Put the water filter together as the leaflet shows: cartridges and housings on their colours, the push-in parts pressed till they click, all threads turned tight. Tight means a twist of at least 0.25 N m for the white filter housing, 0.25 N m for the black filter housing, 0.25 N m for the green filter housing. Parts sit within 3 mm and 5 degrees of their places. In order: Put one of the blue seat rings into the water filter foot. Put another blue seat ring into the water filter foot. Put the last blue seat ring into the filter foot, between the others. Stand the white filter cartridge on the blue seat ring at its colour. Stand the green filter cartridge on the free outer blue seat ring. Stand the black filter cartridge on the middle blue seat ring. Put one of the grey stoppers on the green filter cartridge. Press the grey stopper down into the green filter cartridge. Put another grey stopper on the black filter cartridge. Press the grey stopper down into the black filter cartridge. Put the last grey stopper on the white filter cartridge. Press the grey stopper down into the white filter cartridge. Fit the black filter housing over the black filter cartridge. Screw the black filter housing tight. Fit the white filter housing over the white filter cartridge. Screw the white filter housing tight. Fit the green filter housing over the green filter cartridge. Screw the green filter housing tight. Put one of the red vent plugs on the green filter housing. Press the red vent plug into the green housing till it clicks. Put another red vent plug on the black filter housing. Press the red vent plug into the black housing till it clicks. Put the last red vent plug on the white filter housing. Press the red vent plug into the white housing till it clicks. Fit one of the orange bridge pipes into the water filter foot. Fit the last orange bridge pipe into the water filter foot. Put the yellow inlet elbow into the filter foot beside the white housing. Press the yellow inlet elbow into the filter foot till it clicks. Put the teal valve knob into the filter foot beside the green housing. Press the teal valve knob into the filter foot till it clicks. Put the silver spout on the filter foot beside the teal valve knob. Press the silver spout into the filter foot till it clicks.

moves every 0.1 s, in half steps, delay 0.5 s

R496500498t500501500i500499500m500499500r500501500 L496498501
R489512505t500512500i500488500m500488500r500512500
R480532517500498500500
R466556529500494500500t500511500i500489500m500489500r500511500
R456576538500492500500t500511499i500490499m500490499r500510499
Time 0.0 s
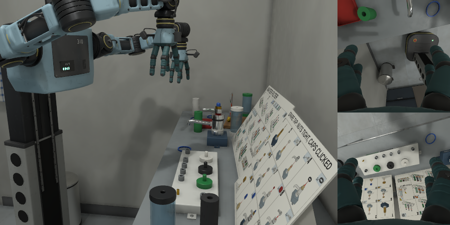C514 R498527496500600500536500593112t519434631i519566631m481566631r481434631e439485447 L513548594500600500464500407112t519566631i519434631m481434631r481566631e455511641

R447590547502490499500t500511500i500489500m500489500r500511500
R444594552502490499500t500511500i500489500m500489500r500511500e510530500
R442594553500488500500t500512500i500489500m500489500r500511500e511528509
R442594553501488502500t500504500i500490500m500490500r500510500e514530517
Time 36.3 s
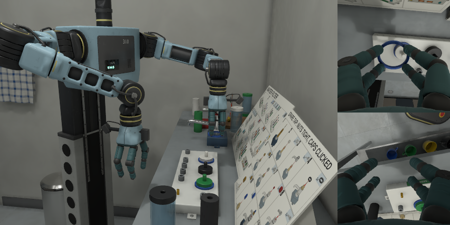C514 R472593443500600500534500594050t518467631i519533631m481533631r481467631e405506424 L542583504500600501491501400031t519523631i519476631m481476631r481523631e541526581

hold
hold
hold
hold
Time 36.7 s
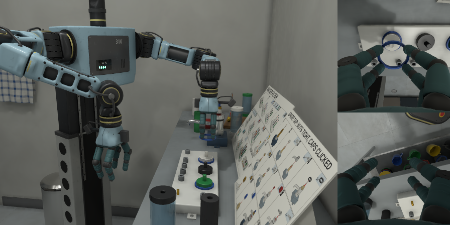C514 R463593442500600500540500592050t518467631i519533631m481533631r481467631e395506427 L536584498500600501486501401031t519523631i519476631m481476631r481523631e539526575

hold
L494510475
L486520446499500498500
L479530412
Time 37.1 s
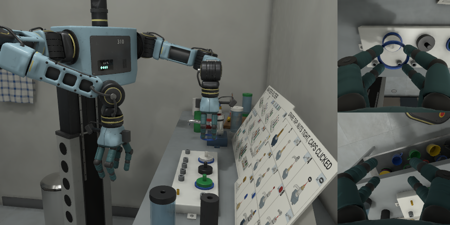C514 R463593442500600500540500592050t518467631i519533631m481533631r481467631e395506427 L536583498500600500486500401031t519523631i519476631m481476631r481523631e539526575

L478534396498500497500t499491497i500514496m500514496r500487496
L481542408t499490497i500516495m500516495r500485495
L488546435t499489496i500518494m500517494r500483494
L494534467i500518495
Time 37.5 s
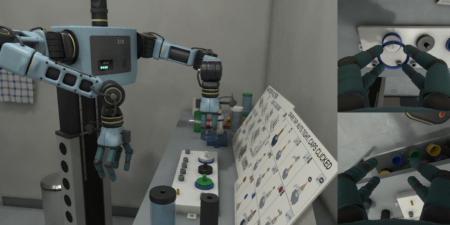C514 R463593442500600500539500592050t518467631i519533631m481533631r481467631e395506427 L536584496500600501486500401031t519523631i519476631m481476631r481523631e538527571

L497516490
hold
Lt499492498i500513497m500512497r500489497
hold
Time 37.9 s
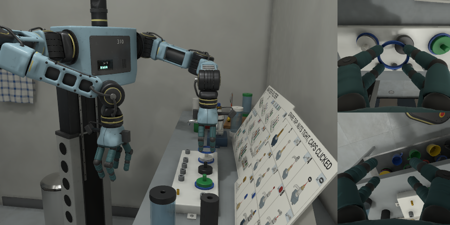C514 R463593441500600500540500592050t518467631i519533631m481533631r481467631e395506427 L533590481500600501486501401031t519523631i519476631m481476631r481523631e532528557

L498502501
L498512501
L497524502500500497500
L497530502
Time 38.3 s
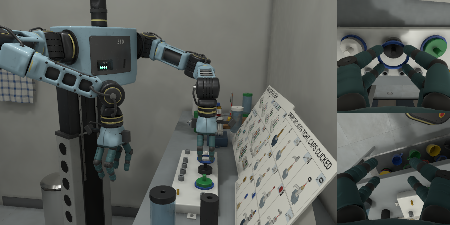C514 R463593442500600500539500592050t518467631i519533631m481533631r481467631e395506427 L532595476501600500486500401031t519523631i519475631m481475631r481523631e529530553

L497530502
L500528503
L500526503
L500524503
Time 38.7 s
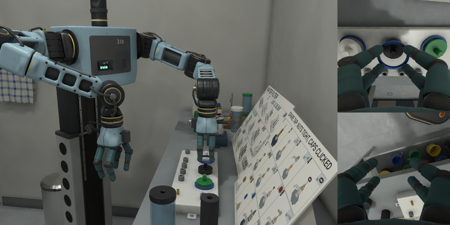C514 R463593441500600500540500592050t518467631i519533631m481533631r481467631e395506427 L532595476501600500486500401031t519523631i519475631m481475631r481523631e529530552

L500522503
L500516503
hold
Lt500491498i500515496m500514496r500487496
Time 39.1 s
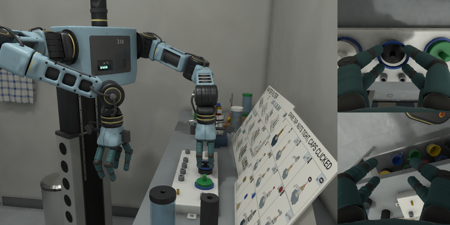C514 R463593441500600500540500592050t518467631i519533631m481533631r481467631e395506427 L531601476502600500486500401031t519523631i519475631m481475631r481523631e527532552

L500504503500500500500t500490497i500516495m500516495r500485495
Lt499489497i500518494m500518494r500484495
hold
L500502503t499494498i500512496m500511496r500490497
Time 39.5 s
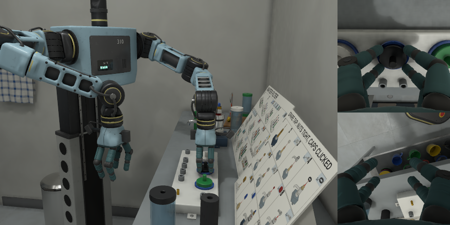C514 R463593442500600500539500592050t518467631i519533631m481533631r481467631e395506427 L532605476502600500486501401031t519523631i519475631m481475631r481523631e526534551

L500500503t499503500i500500499m500500499r500501500
Lt499509500i500492500m500492500r500509500
L498498501t500511500i500491500m500491500r500511500
L498486501i500490500m500490500r500510500
L498470504t500503500i500495500m500496500r500505500
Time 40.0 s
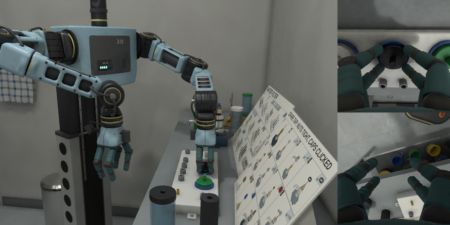C514 R463593442500600500539500592050t518467631i519533631m481533631r481467631e395506427 L532605476503600500486501401031t519523631i519475631m481475631r481523631e526534551

L498448504i500499500r500501500
L500428507
L504410519
L506400540
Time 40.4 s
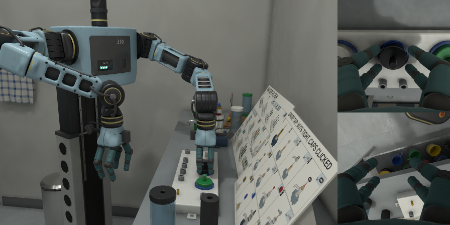C514 R463593441500600500539500592050t518467631i519533631m481533631r481467631e395506427 L532605476502600500486501401046t518532631i519469631m481469631r481530631e526534551

L510400569
L514408593
L516420609
L515434619
